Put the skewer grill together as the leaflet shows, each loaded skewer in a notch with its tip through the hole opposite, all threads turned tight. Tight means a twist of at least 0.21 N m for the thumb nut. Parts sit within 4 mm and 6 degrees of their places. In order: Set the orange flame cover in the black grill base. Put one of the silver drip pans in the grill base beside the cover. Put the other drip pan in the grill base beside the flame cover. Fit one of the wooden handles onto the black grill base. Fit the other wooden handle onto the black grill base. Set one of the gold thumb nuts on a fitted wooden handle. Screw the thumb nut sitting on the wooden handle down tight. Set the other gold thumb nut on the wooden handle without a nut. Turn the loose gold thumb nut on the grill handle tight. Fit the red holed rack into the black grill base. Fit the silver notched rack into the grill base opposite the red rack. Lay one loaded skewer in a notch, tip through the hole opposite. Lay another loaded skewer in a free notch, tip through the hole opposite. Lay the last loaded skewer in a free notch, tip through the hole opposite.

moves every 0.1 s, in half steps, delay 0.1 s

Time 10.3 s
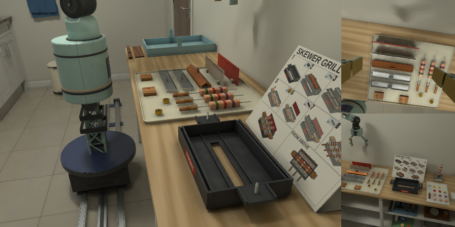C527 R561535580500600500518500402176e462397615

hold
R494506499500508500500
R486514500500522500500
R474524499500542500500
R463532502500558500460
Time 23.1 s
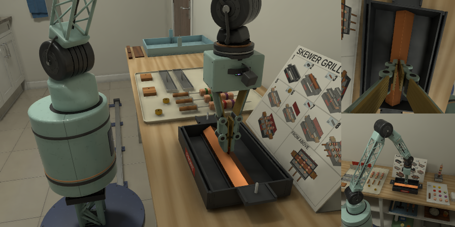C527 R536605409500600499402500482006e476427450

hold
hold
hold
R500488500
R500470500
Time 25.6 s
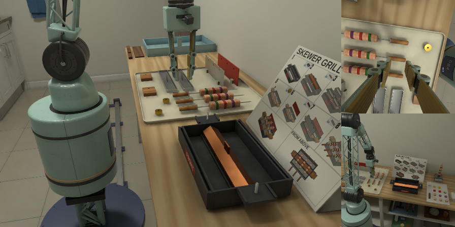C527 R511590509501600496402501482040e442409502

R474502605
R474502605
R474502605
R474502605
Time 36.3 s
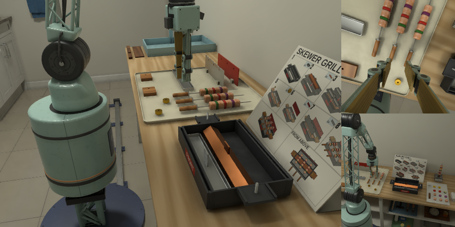C527 R511588504501600497541497409040e441409500

R505500611508442503500
R506502615508442501500
R506502617508440501500
R503504620508438503500
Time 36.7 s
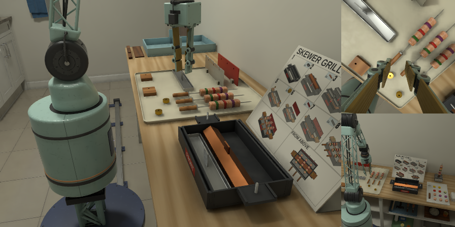C527 R513588527501600497575497434040e444410508

R505506625508436503500
R502506628508434501500
R502508628508434501500
R499518620508438503500
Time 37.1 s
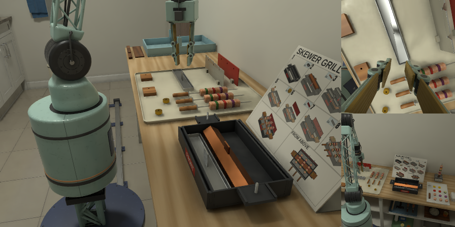C527 R513589553501600497597499476040e449412519

R498532605506446503500
R497538573506464501500
R499538538508482501500
R500526512508492501500
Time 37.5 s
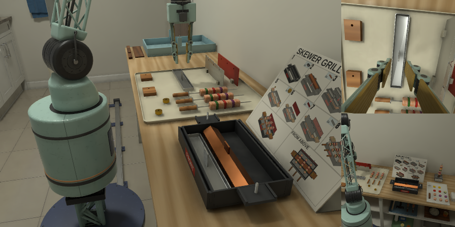C527 R513594575500600497599500514040e455417533

hold
hold
hold
hold
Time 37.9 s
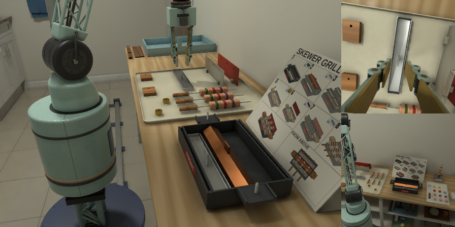C527 R513597576500600500598500518040e458418534

hold
R502516498500500500480
R502532498
R502540498
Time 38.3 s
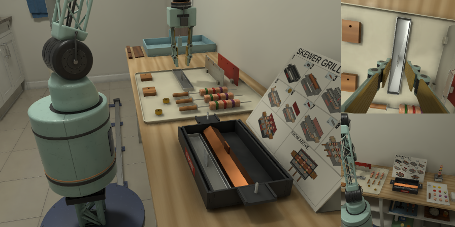C527 R513598576500600500598500518040e459418535

R500536500
R500532500
R500528500
R500514498
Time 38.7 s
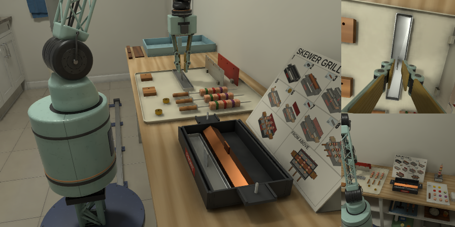C527 R513607576500600500598500518020e465421539

R500504500
hold
R500500500500500500480
hold
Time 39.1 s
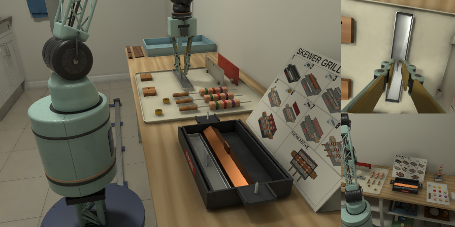C527 R513609576500600500598500518020e466422540

hold
hold
hold
hold
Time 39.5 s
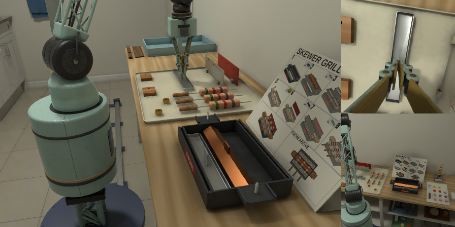C527 R513609576500600500598500518003e466422540

hold
hold
R500480500
R501458494
R511438470
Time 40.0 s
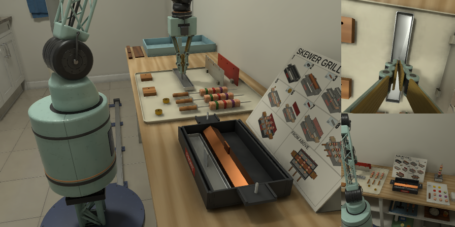C527 R513606576500600500598500518003e465422539

R523434439
R534442411
R539456393
R542468390496500499500
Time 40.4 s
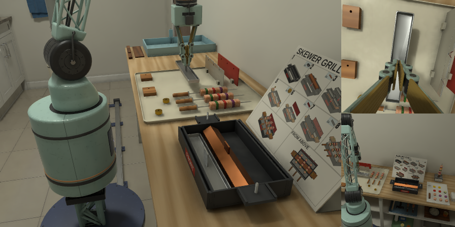C527 R519593562499600502598500518003e457416526

R536472397
R528482422
R517488448
R510494475494498497500
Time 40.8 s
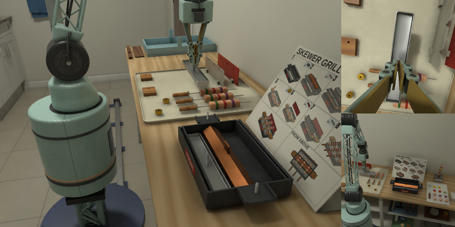C527 R526588542499600503598500518003e455413514

hold
hold
R500502502498500500500
hold
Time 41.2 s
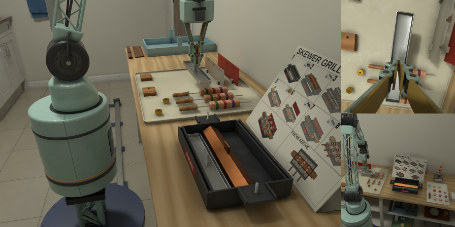C527 R527587541500600500598500519003e455413513

hold
hold
B500497500
B500490500
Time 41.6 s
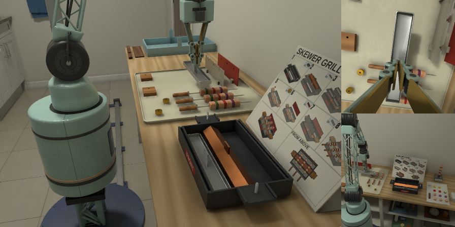C527 R527588541500600500598500519003e455413514

B500482500
B500474500
B500467500
B500460501
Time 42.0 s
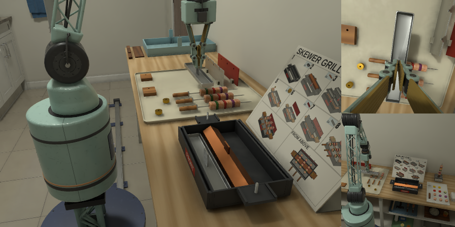C527 R528588532500600500598500519003e456413507

B499454501
B499449500
B500444500
B499440500
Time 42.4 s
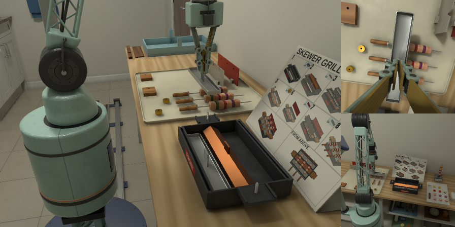C527 R532588512501600500598499519003e460413488

R498498500 B499437501
B500434501
B499432501
B498432500
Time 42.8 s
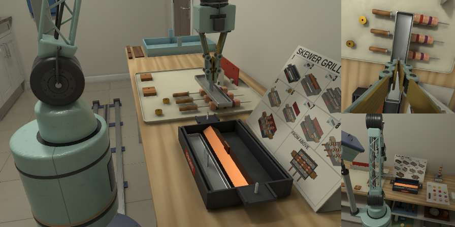C527 R537588486500600500598500519003e464413462

B499432500
B500433500
B499434501
B498437501
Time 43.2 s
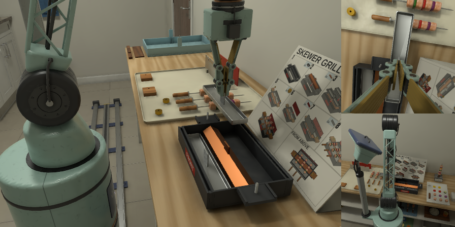C527 R542588457500600500598500519003e470413433

B499440501
B500444500
B499449500
B499455500
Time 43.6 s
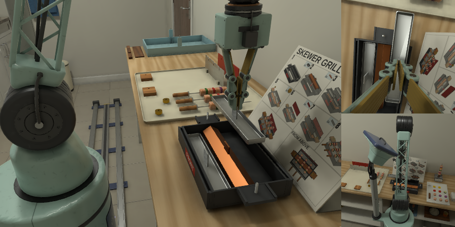C527 R547588432500600500598500519003e475413408

B499461500
B499467500
B500474500
B500482500
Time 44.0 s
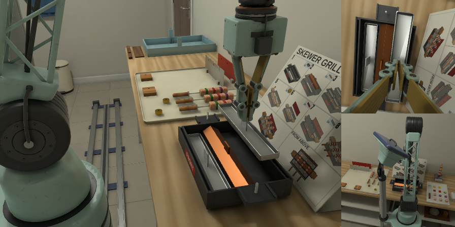C527 R550588416500600501598499519003e478413390

B500489500
R500500500498500500500
hold
hold
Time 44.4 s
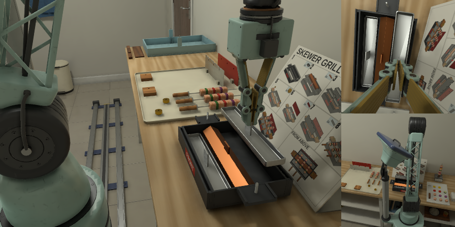C527 R550588412500600500598500519003e479413385

R500498500
hold
hold
R501518492
R502536486500502500500
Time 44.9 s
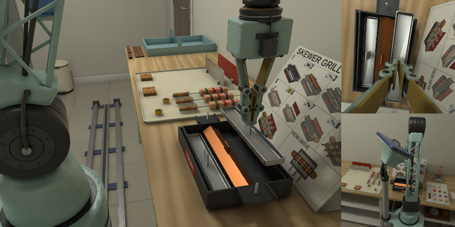C527 R550588413500600500598500519003e479413385

R504546490
R501542496
R500548500
R498552500
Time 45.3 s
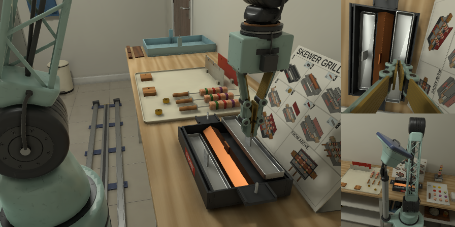C527 R551596411500600500598500518003e487416387

R500546500
R500530500
R500514500
hold
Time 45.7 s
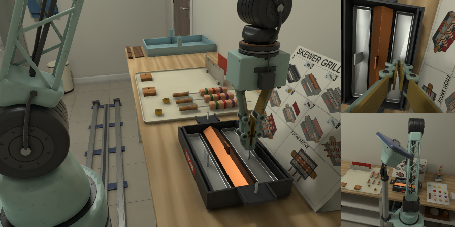C527 R551606411500600500598500518003e495419390

hold
hold
R500500500500500500510
R500500500500500500509
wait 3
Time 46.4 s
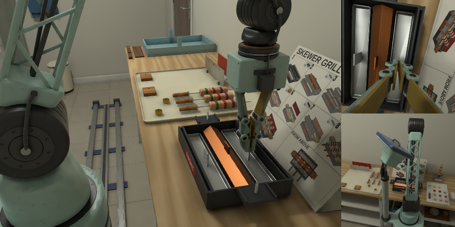C527 R551607411500600500598500518003e496420391

hold
R500498500
R500482500
R500462502
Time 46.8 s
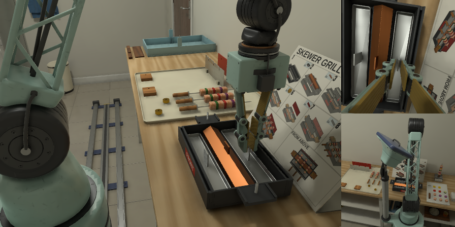C527 R551607411500600500598500518015e495420391

R500440514500496500500
R501428531500492500540
R501434565500484502540
R500452595500476502540
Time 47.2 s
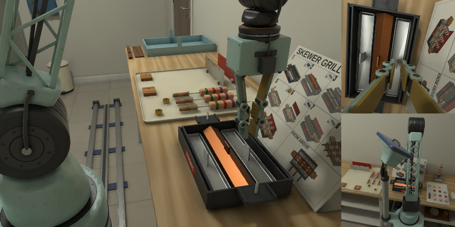C527 R551595414501600500598499521015e485415388

R498478617500470502540
R491492622502466502540
R488504626504464503540
R482508625504464501527
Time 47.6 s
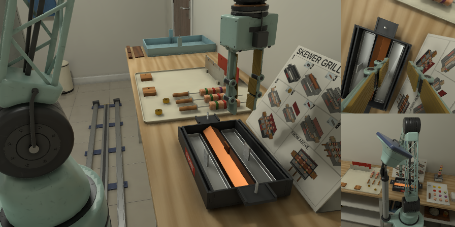C527 R550588436500600498591500541060e482416397

R474510623504464501500
R466510622506464501500
R461510621506464501500
R455510618506464503500
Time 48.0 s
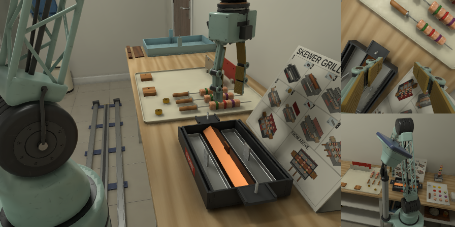C527 R545590462501600497577501563086e483419411

R449512615506464503500
R444510612506462503500
R434510608506462503500
R429510605506462503500
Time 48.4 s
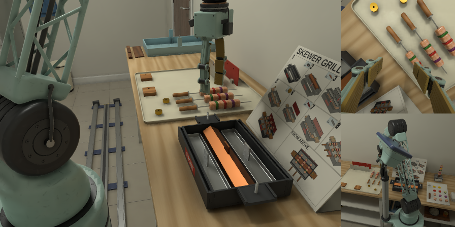C527 R534591487501600497558502582086e480423425

R424510600506464503500
R418512595506464503500
R413512590506464503500
R408510585504464503500
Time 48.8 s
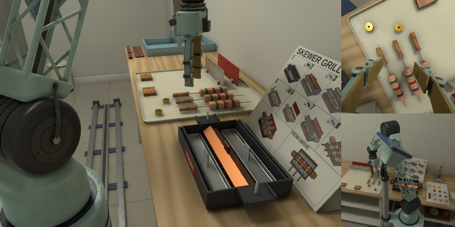C527 R519593508501600498533501594086e474427437

R402510582504464503500
R399510578504466503500
R396510571504466503500
R397514567503466505500
